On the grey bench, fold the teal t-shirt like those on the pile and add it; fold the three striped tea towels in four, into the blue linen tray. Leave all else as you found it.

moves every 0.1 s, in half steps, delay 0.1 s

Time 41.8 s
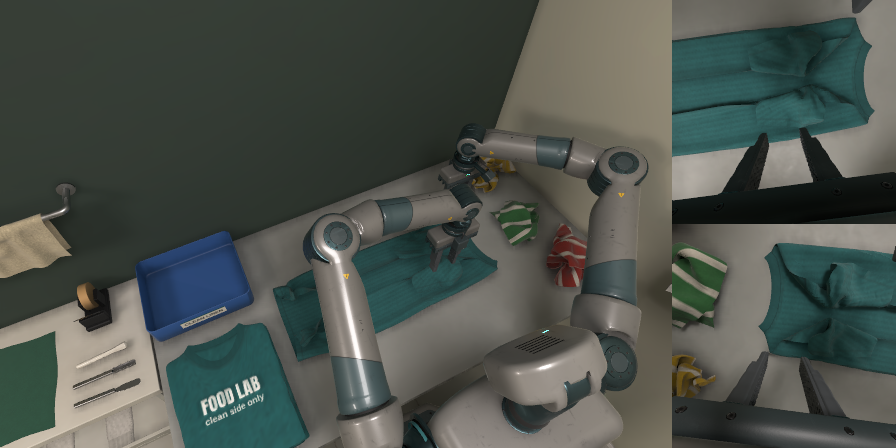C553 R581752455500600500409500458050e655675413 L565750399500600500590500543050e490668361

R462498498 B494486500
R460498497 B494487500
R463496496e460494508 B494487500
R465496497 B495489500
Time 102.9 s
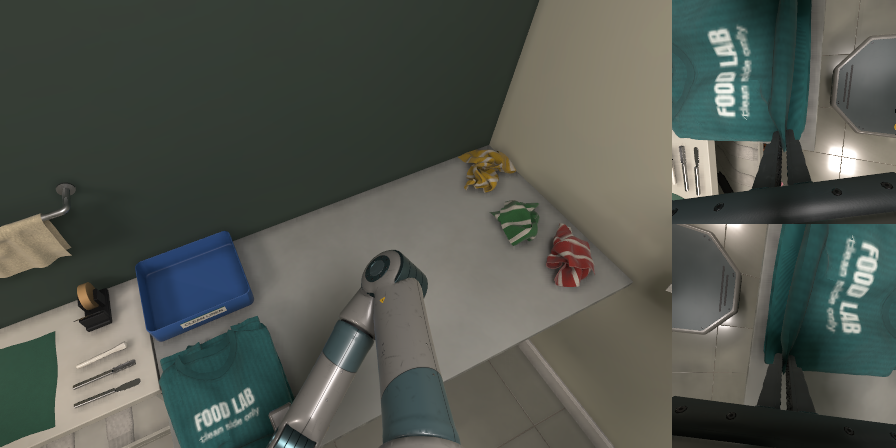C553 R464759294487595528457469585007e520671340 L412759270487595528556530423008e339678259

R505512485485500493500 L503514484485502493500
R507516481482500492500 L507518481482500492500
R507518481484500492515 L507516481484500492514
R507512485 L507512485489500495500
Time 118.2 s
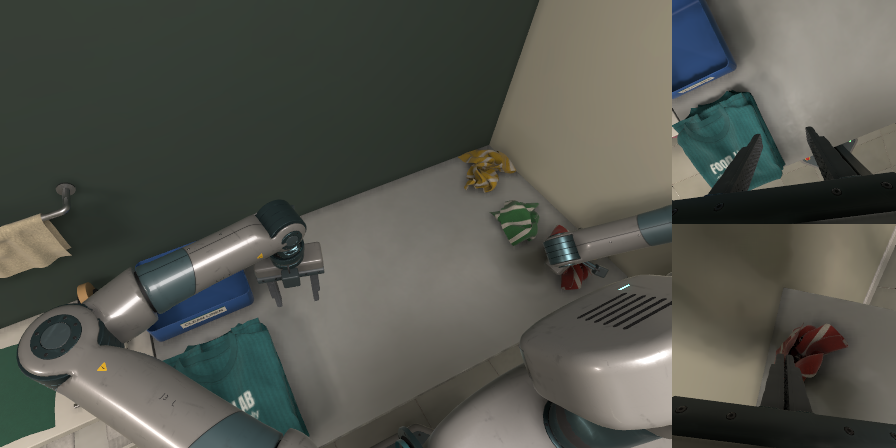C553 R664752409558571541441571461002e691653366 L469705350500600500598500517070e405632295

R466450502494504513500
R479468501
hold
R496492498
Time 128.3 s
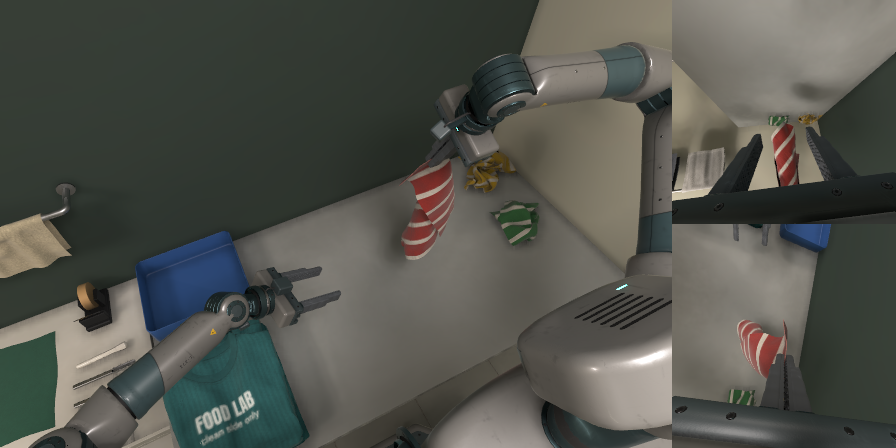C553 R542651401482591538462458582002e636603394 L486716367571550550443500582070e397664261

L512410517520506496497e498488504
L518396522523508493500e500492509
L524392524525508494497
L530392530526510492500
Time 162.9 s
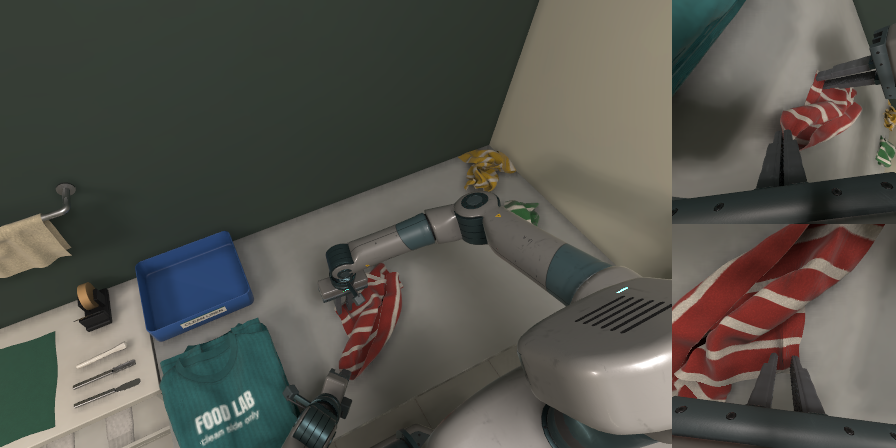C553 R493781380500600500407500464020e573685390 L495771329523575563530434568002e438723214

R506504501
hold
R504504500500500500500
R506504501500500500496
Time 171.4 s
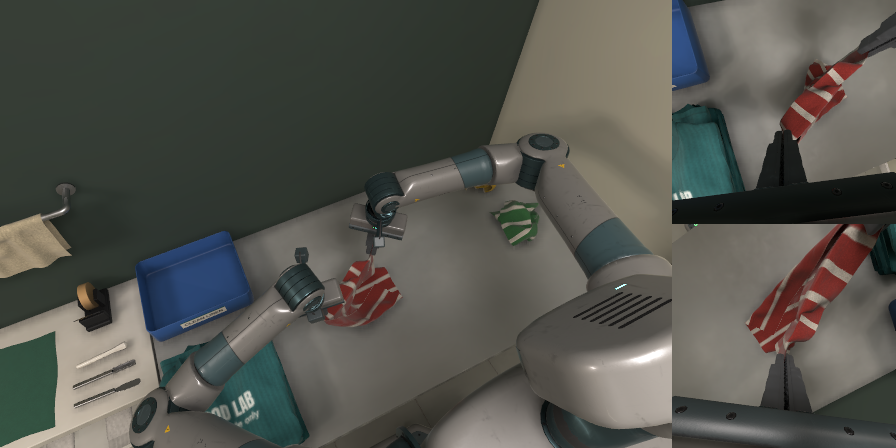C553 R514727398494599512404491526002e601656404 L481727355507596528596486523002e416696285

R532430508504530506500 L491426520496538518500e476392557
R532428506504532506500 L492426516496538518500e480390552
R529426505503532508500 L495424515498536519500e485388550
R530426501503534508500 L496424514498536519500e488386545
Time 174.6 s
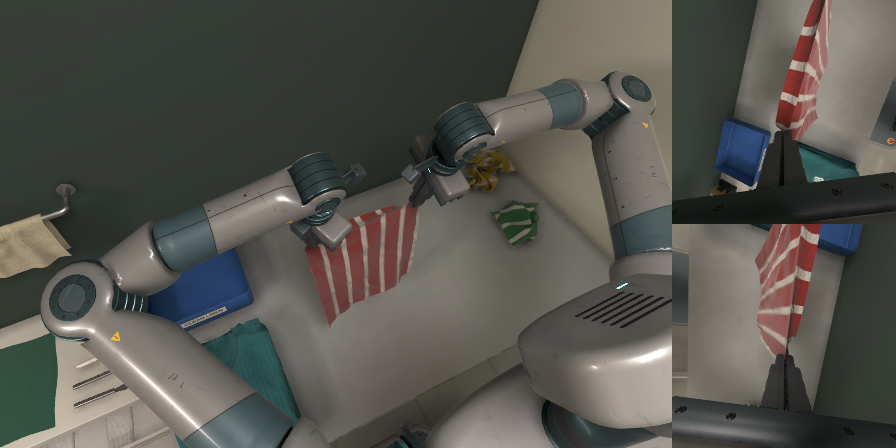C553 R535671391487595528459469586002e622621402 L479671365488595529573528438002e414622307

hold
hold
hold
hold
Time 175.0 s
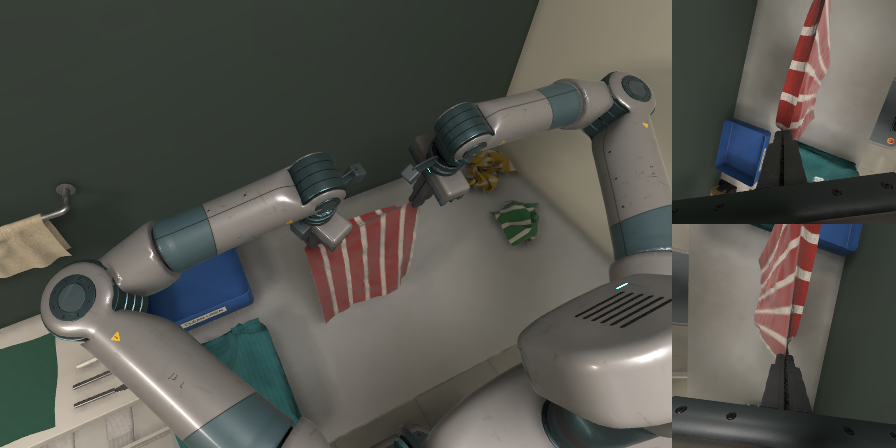C553 R535671391487595528459469586002e622621402 L479671365488595529573528438002e414622307

hold
hold
hold
hold
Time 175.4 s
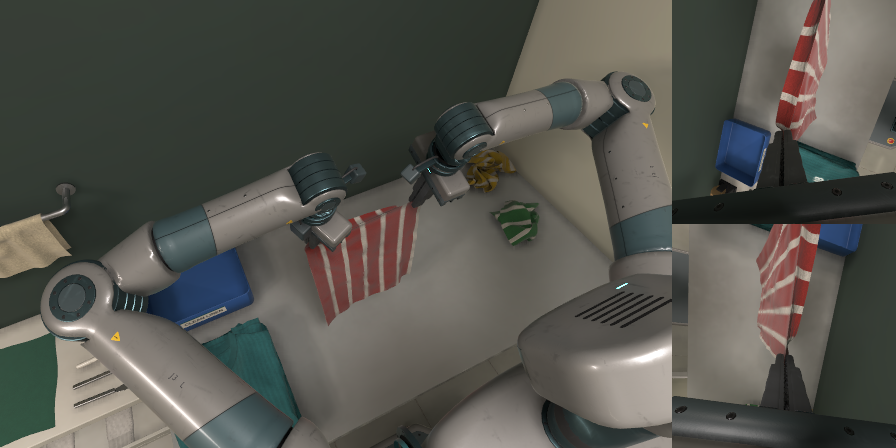C553 R535671391487595528459469586002e622621402 L479671365488595529573528438002e414622307

hold
hold
hold
hold
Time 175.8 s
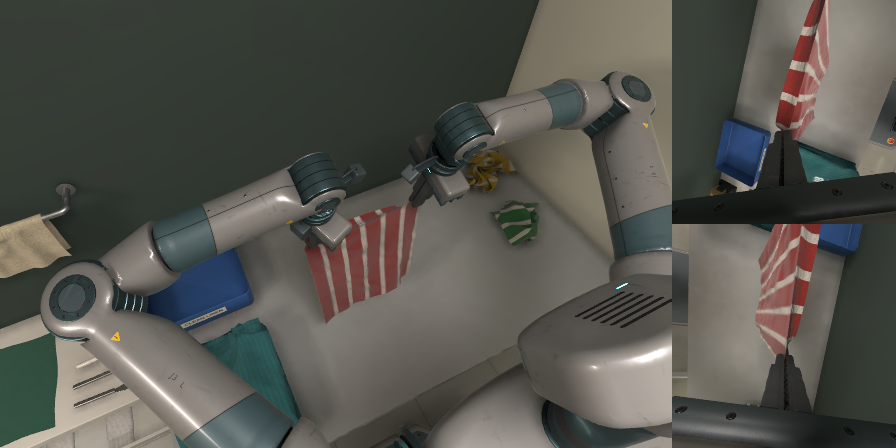C553 R535671391487595528459469586002e622621402 L479671365488595529573528438002e414622307

hold
hold
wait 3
R508506493 L499508488
R510514483 L505518480
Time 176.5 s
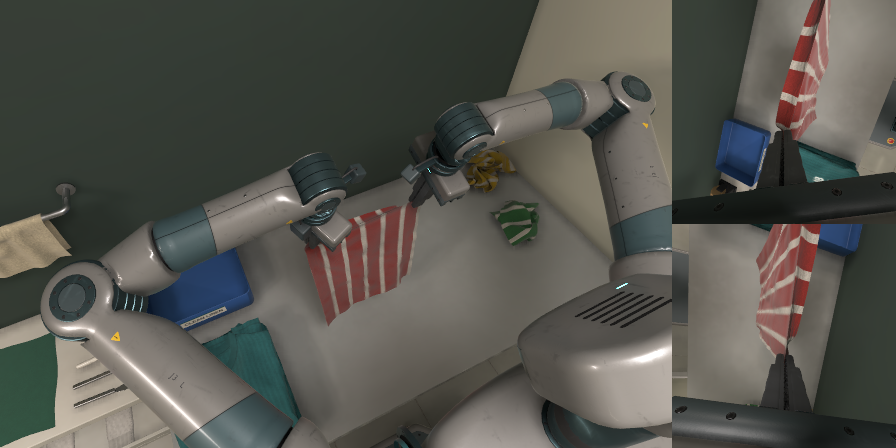C553 R535671391487595528459469586002e622621402 L479671365488595529573528438002e414622307

R514528469 L511532468498498504500
R517540459 L515544458
R518550457 L518554457498498504500
R517556459 L516560461498498504500
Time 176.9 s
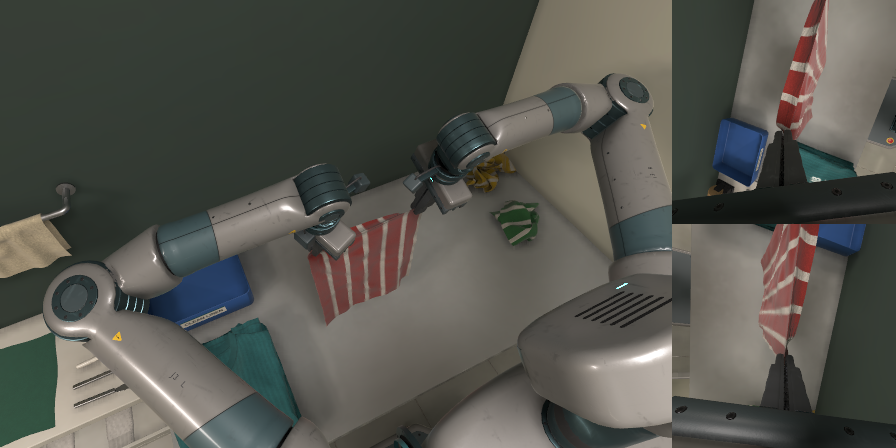C553 R536675388487595528460469586002e621622403 L481675362488595529573528438002e414624307

R512562470 L513566468
R508568477 L506570478
R505572489 L502572486
R503572495 L499574493499498502500
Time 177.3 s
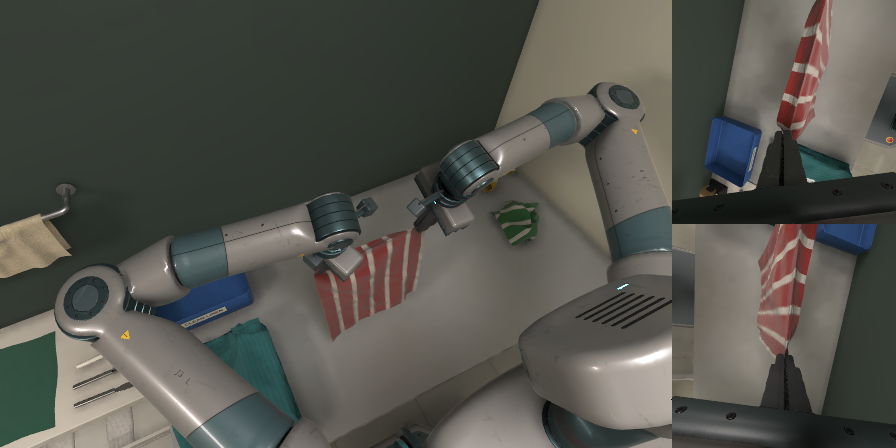C553 R538684383487595528460469586002e620627404 L483684357486595528573529438002e414629309

R500570504502500501500e501544503 L495572502
R495566515e505544503 L492568512502496501500
R491560529504500502500 L484560525504496502500
R484550543504500500500 L478550538504494502500
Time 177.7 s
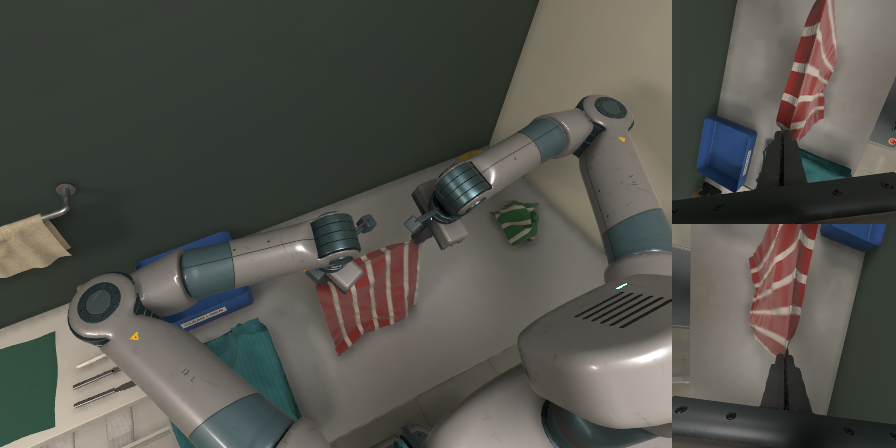C553 R538695383487595529460469586002e620635405 L483696357486595528574529439002e413637309

R478544552504500500500 L473544549504496502500
R476540555504500500500 L471540553504496502500
R476542555505500503500 L471542553505496503500e499526497
R479544554505500503500 L470546550505494503500
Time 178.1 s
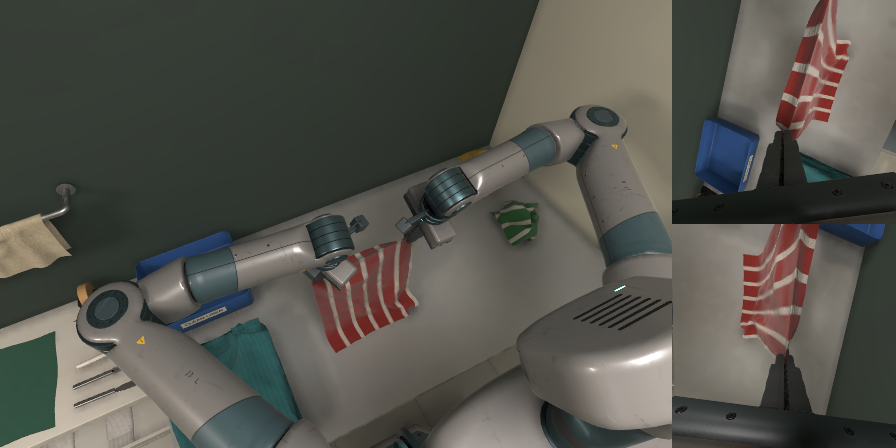C553 R534703390487594530460467586002e620640405 L480703365486594529575530441002e413643309

R480546552507500503500 L473546549507494503500
R480548552507500503500 L474548547507494503500
R479550550508500502500 L474550547508494502500
R479550550508500502500 L472550546508494502500
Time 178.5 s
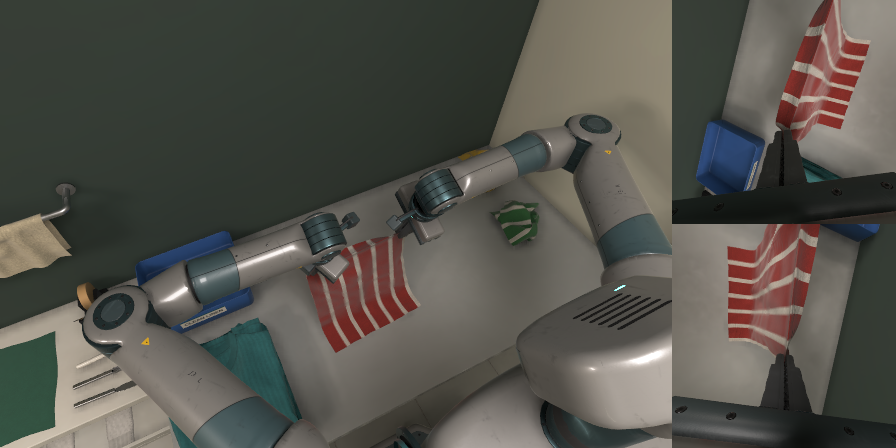C553 R530710399485593533461464585002e620645405 L476710373484593532576532444002e413647309

R479550550508500502500 L472552546508494502500
R480548552507498503500 L472550546507494503500
R481550551507498503500e495528497 L474550547507494503500
R483550551507500503500 L474550545507494503500
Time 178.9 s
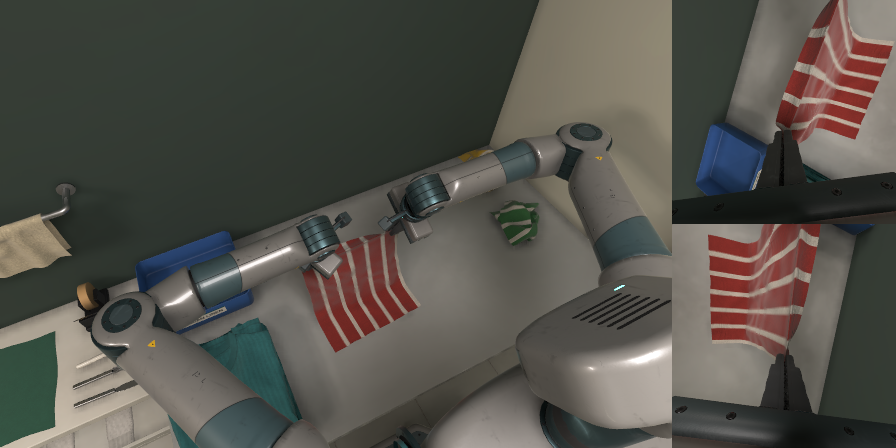C553 R527718407484592536461461584002e619651405 L472718381483592535577534447002e413652309

R481550551508500502500 L473550545507494503500
R481550551508500502500 L473552545507494503500
R481550551 L470552546507494503500
R481550551506500501500 L472552546
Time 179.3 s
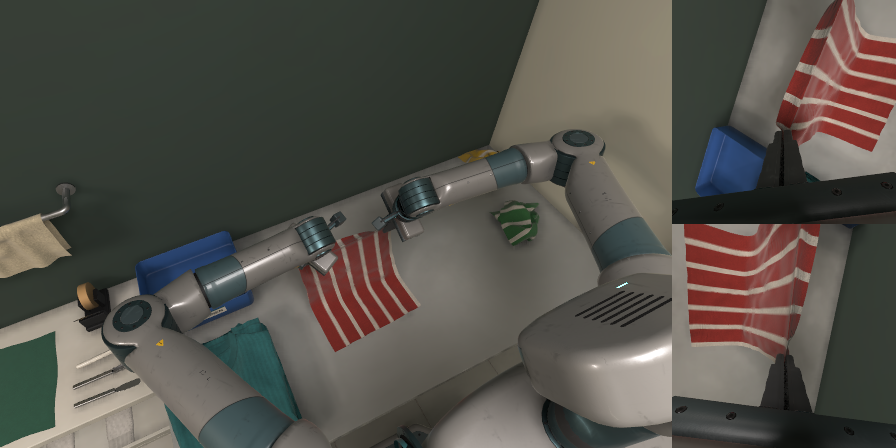C553 R523726415482590539462457582002e618655404 L468726389481591538578537450002e415656310

R483550551506500501500 L473552545505496503500
R483548550506500501500 L473548545505496503500
R486542544506500501500 L476544537505496503500
R488532534 L480534528505496503500
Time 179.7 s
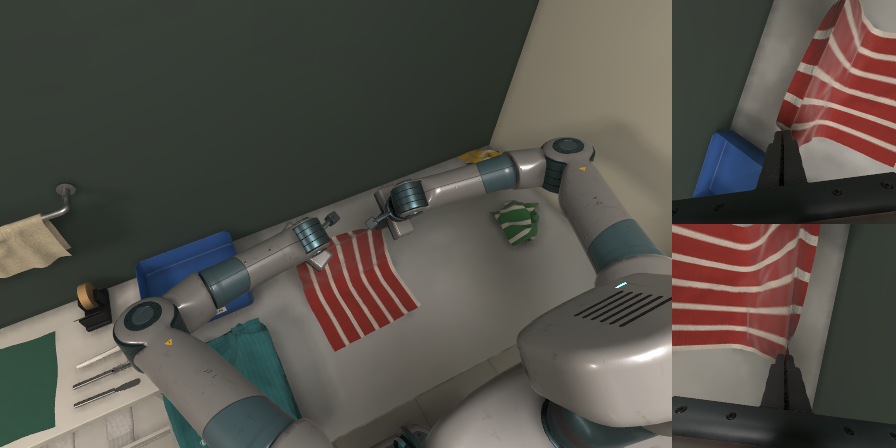C553 R519734423482589541462455581002e615659404 L464734397481589540579539452002e417661311

R494522522504500502500 L486522516
hold
hold
hold
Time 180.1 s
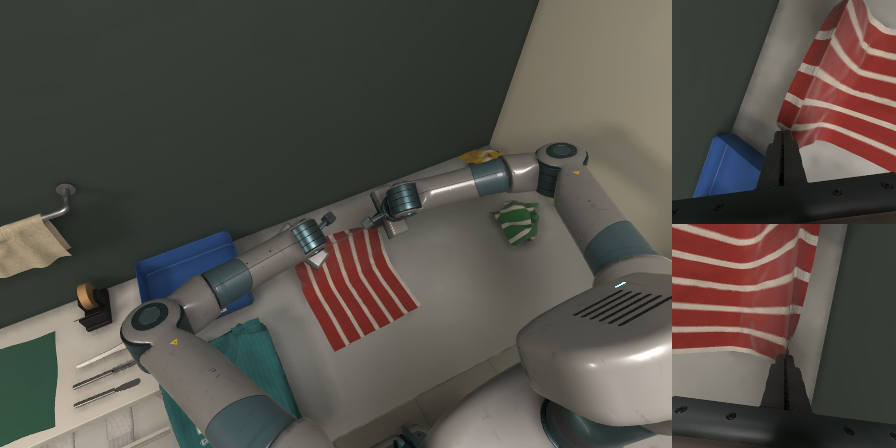C553 R517738427480588542463453580002e614662403 L462738402480588542579540454002e418663312

L495502496
hold
R507500499 L496502494
R508502493 L502502486
R511504485503498499500 L510504474499500502500
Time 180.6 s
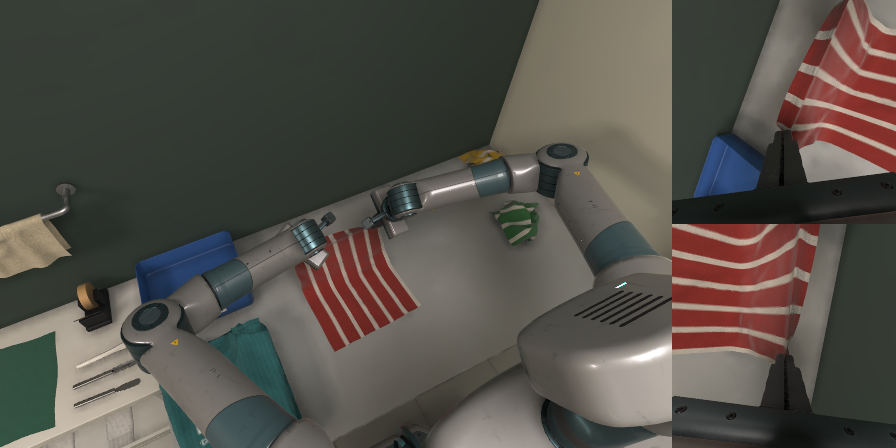C553 R517738427480588542463453580002e614662403 L462738402480588543579540454002e418664312

R516508475502498501500 L519506460500502500500
R521510465501496503500 L526508450502504501500
R521514459 L530510446502506501500
R522518457499496502500 L532514442502506501500
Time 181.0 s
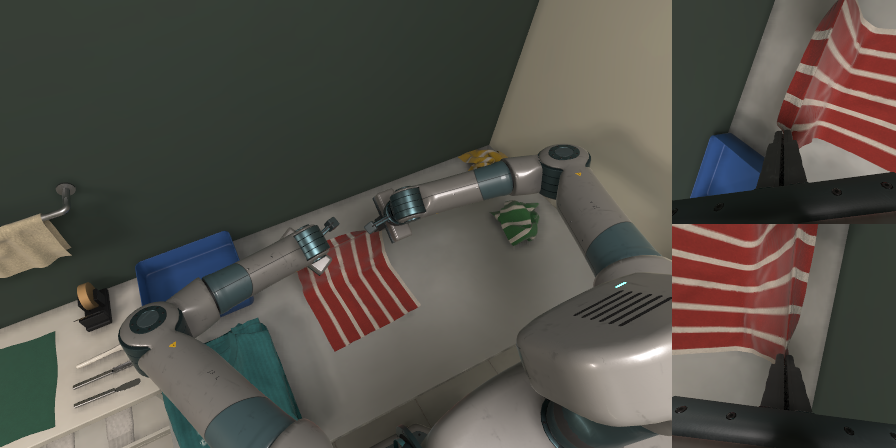C553 R519739424479588543463452580002e616663403 L465738397481588543579540453002e417664310

R523522456499498502500 L531518444500508500500
R523524456500498504500e520518494 L533522445500508500500
R525528456 L531526448499508502500
R525530456500498504500 L530530450501510503500
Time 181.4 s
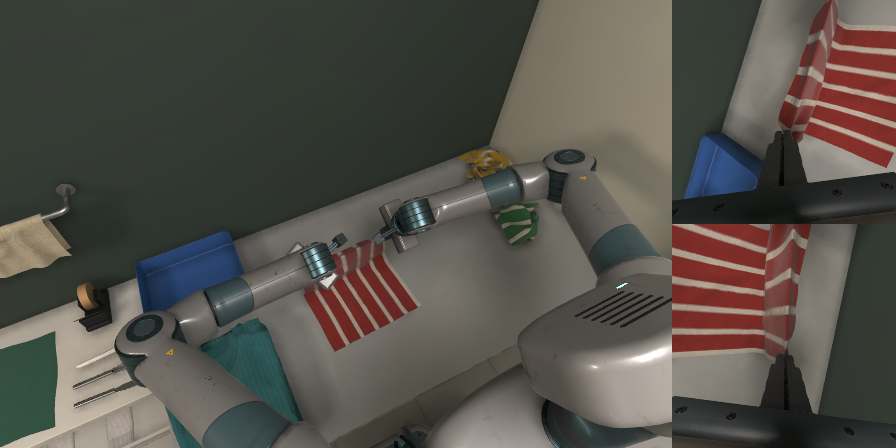C553 R522742418477588542463452579002e620666402 L470741389483588545576541450002e415667307

R527534457 L529534452501510503500
R526534459 L528538454501510503500
R526536459499498502500 L526540455501510503500
R525538461500498504500 L525540456501510503500
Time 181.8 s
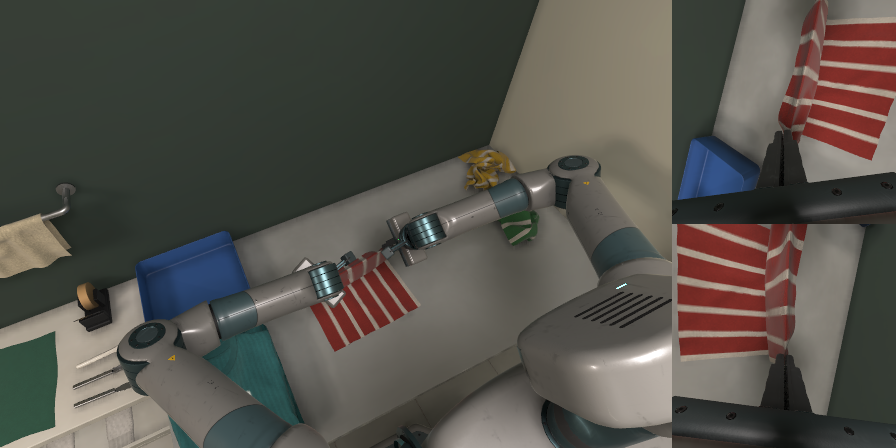C553 R526747411475587542463451579002e624670401 L474746381484587546573542446002e415671305

R525538461 L524540458501510503500
R525538461 L527540457501510503500
R523538460501500503500 L525542456500510504500
R522538462499500502500 L524542458500510504500
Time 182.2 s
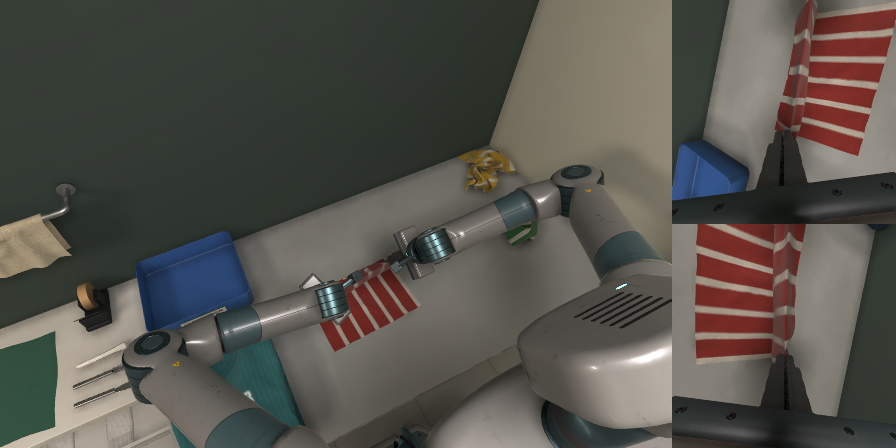C553 R530754405473587541463451579002e628675399 L478753375486587547570543442002e415676303

R522540462499498502500 L524542458500510504500
R523540464499498502500 L523544460500510504500
R524542463501498503500e518528486 L523544460500510504500
R523544464e516528485 L523546460498510504500
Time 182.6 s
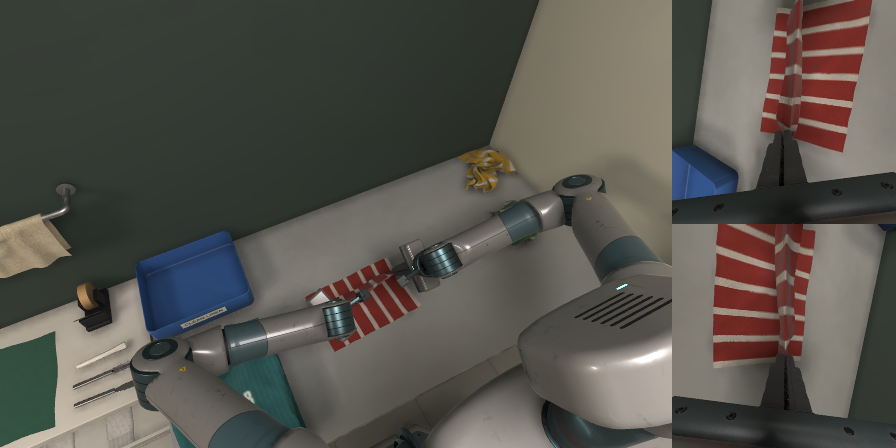C553 R533760399472587541463451579002e630680396 L482760369486586548565545439002e417681302

R521544464500500504500 L520546461499510502500e508538482
R521544465 L520546461501510503500
R523546464499498502500 L520548463501508503500
R522544468 L523544464501506503500e513526500
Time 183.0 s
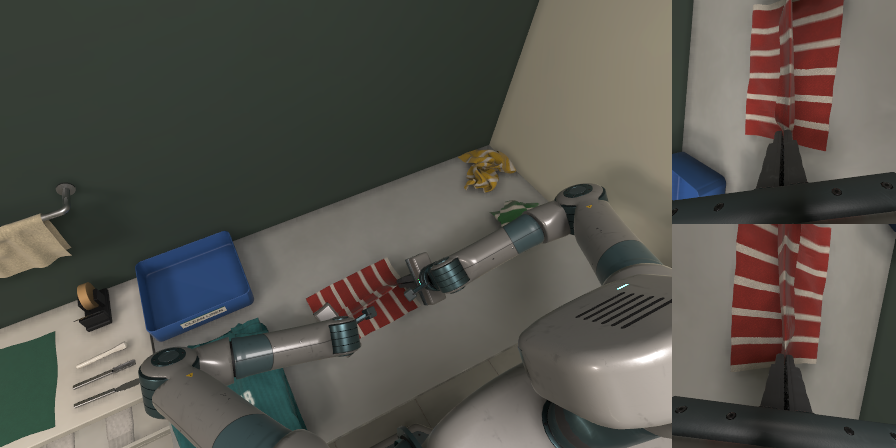C553 R537768393470586541464450579002e633685394 L486768363488586549561545435002e418687299

R520538472502498501500 L522538471502506501500e515482538
R514528480502498501500 L515530478499504502500e515452562
R509516486 L504518486e512446559
Le507464536
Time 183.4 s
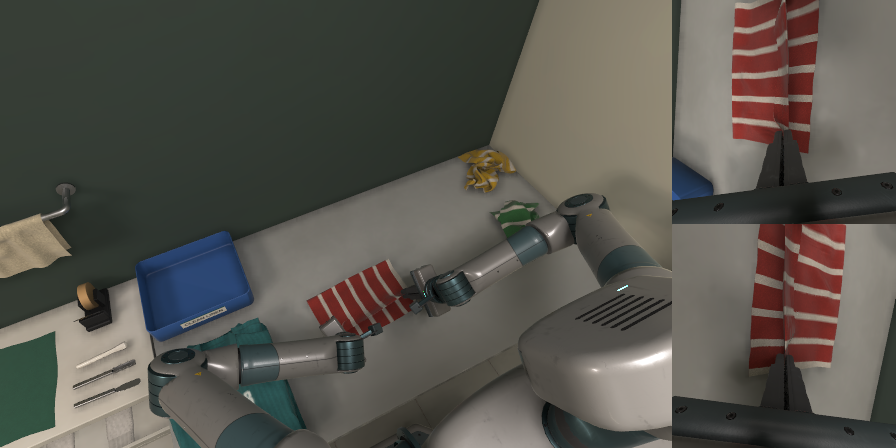C553 R539774389469586541463450578002e635690391 L489774358489585551559547434002e420687302

R502502496
L497498496
hold
hold
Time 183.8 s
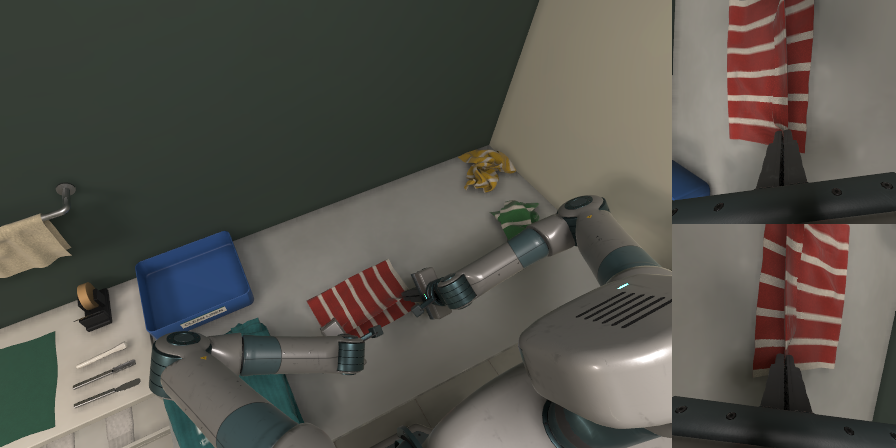C553 R540775388469586541463450578002e636691390 L489776357489586550558546433002e421683307

R499500497498500499500 L504500497
R498502495496500498518 L508502497497502501518
R499500493495500497500 L508502497496502500500
R499498493495500497519 L506500496494502499519
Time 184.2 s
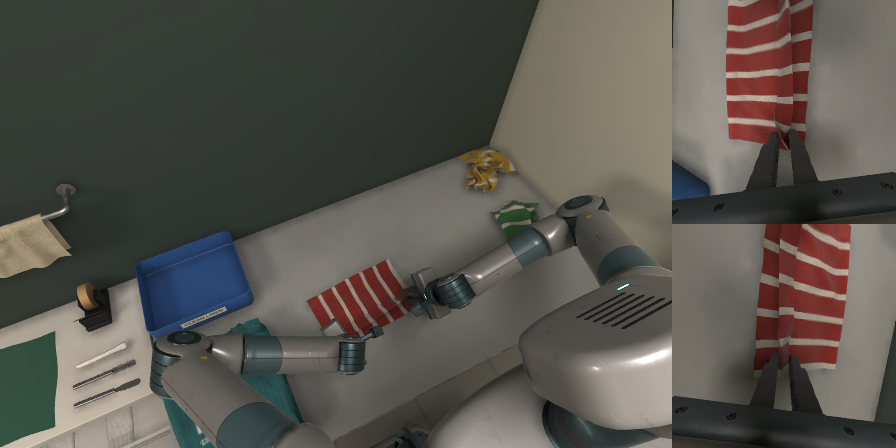C553 R540776388469587540462451578020e635690390 L490776357489586549558546433020e421683307

R502496490494500495500 L505496494491502500500
R504492486493500492504 L508492488489502499504
R509486480490498489500 L510486478485502500500
R513478473485498484500 L512480470479502497500
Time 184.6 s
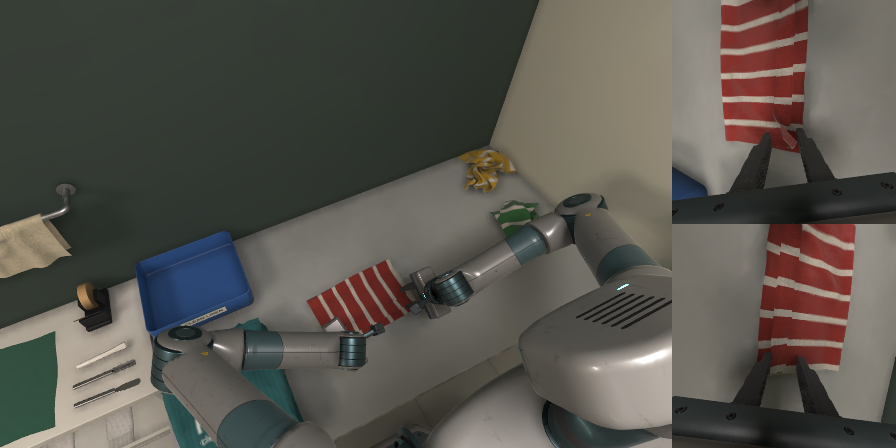C553 R540775387472589536461455580040e634689391 L491775356490589545557542430040e422682309

R519468465482494481500 L513470462474498494500
R521460464482490478500 L512458459472494494500
R521456474485486480500 L510456465477490493500
R518456491488482483500e488442525 L507456477485486495500
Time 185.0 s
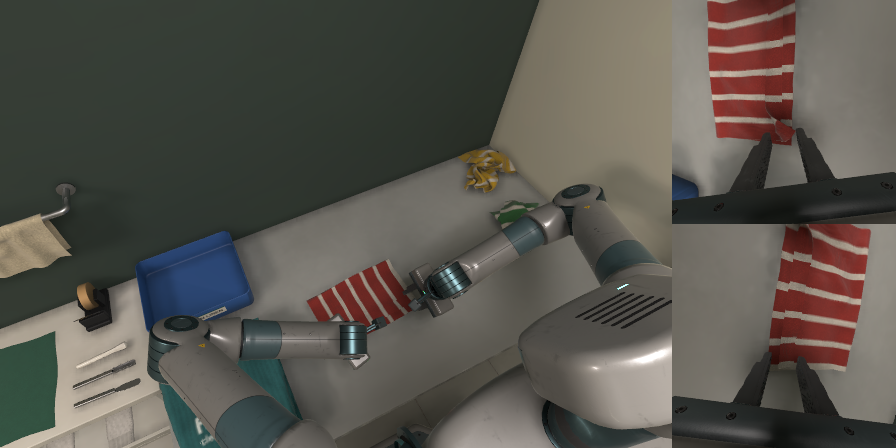C553 R543770382480594527454467582040e632685394 L492771351492594533559531426040e422676311

R515452505490476484500 L506452483489478495500
R517446515491468482500 L508444488492472494500
R518440519491464482500 L511438490491466491500
R518438522491462482500 L513438491491464491503
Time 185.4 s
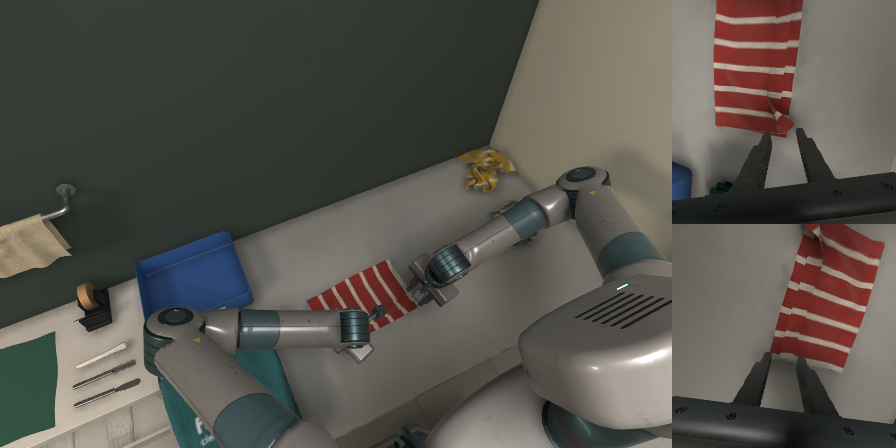C553 R546763383486597519440476576040e631675398 L493763348491596525569524432040e421672313

R516440523491462482500 L514440493491464491500
R512444526491462482500 L516446494491464491500
R508450526490460484500 L517450497493464492500
R503452526491460487500 L519454502494462493500
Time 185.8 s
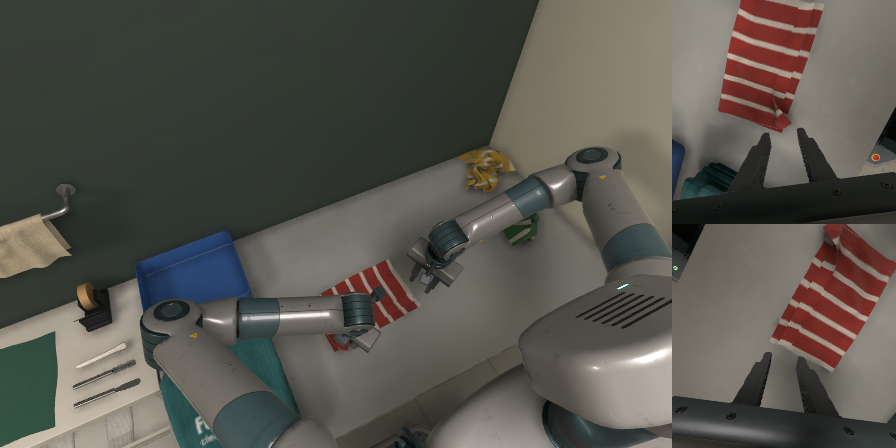C553 R548754387492599512423486563040e631663401 L496754347492598519582517446043e421668315

R501456527493458492500 L522456506498462495500
R501456527493458497500 L524456509502462496500
R500458529492456498500 L530458512504462497500
R497458530491456500500 L533458513504462495500
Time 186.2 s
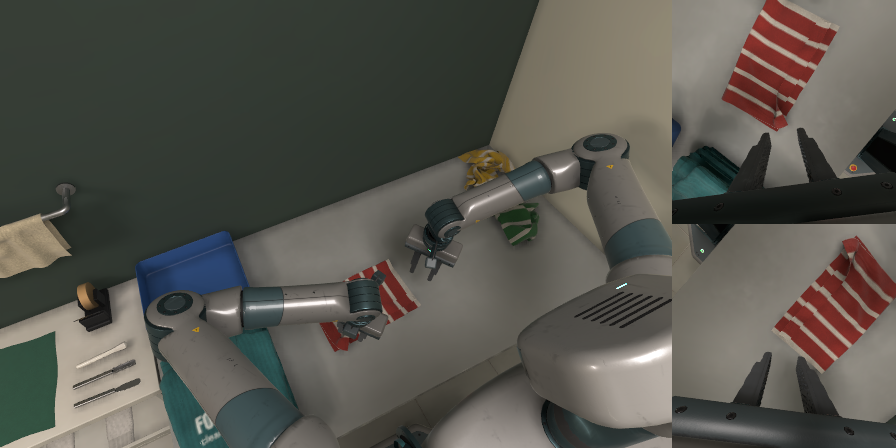C553 R548747391494600506410493544040e632656402 L499747348491598516592514464043e424666318

R494460532491456500500e501466503 L541462517504462495500
R493462534491458500500e496468503 L542464519503462495500
R492464536491458500500e494468504 L549464523502462496500
R491466538491458500500e489474504 L553466525502462496500
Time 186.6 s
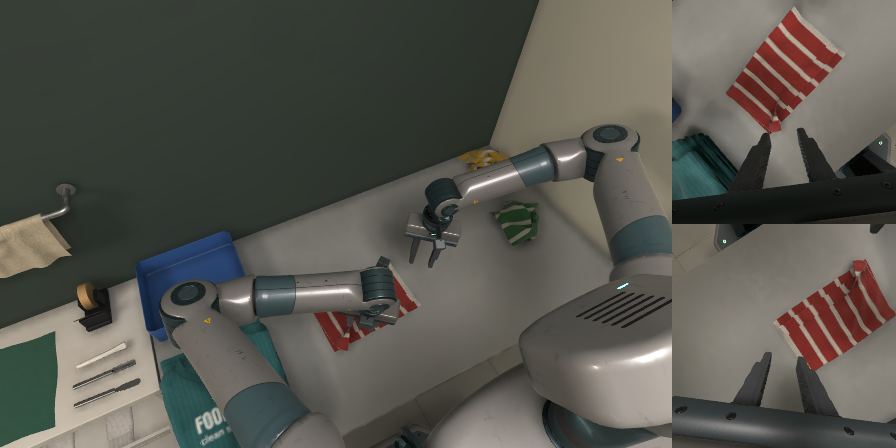C553 R547741397494600499402494521040e633650402 L505741352490598516598512485043e429666323

R491468538491456500500e485484504 L558468527504462497500
R488468539491456500500e478486505 L562468529504462495500
R486470540492456498500 L563472531504462495500
R485472542492456498500 L565474535504462495500
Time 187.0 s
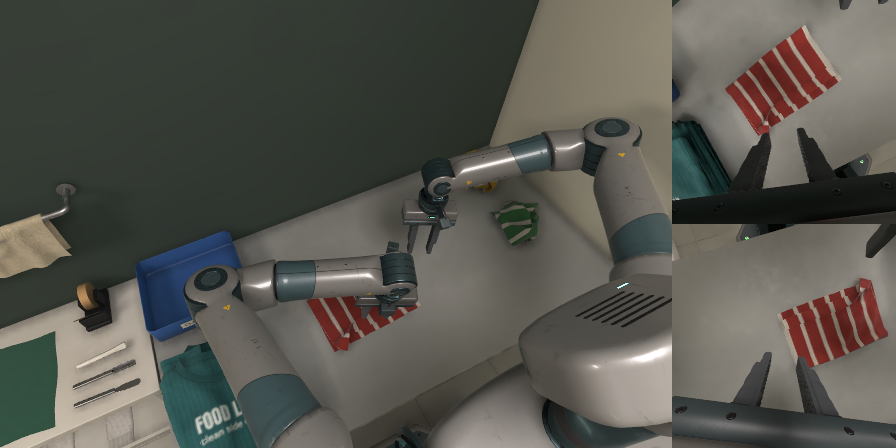C553 R546736403495600492400495497040e632646403 L515736356489598515599510506043e438667331

R482474543492456498500 L568478538504462495500
R482478543491458500500 L570480539504464497500
R483484536493464501500 L564484534504468497500
R486488529496472500500 L552488526504476497500e552484531
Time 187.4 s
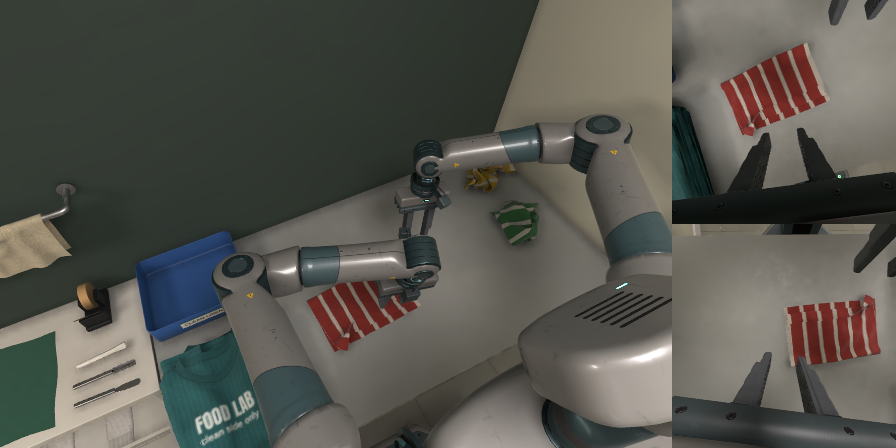C553 R543732411498599486404494474040e627645404 L526732363488598514596508527043e449667338

R492492516498482499500 L531492514502484496500
R495494506 L514494507501492498500
hold
hold
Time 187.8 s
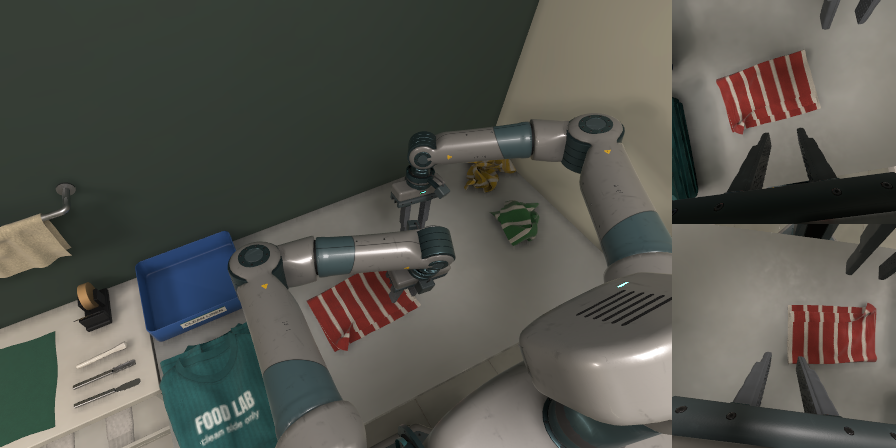C553 R542731414500599484407494464040e623645405 L531731366488598513593507536043e456665342

hold
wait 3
R497498496
hold
hold
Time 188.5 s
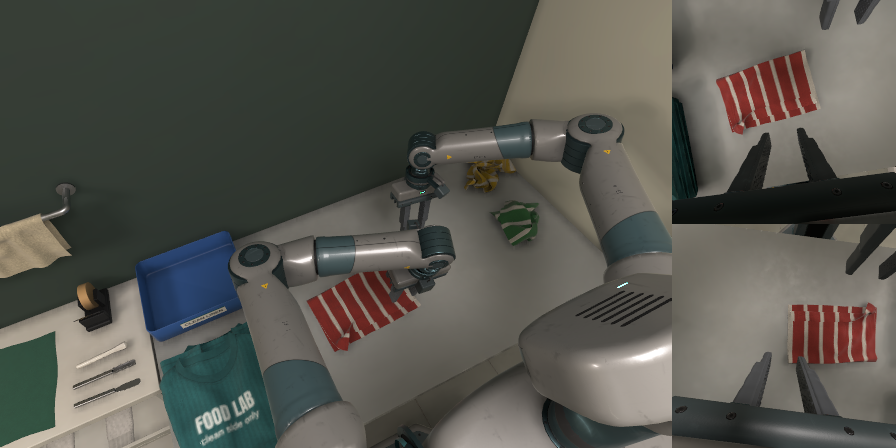C553 R542731414500599484407494464040e623645405 L531731366488598513593507536043e456665342

L484504497500504500496
R500498500 L467512496498508499491
R500498504499500502500 L442524497496514498500
R498498508497500501500 L426534498497518496494
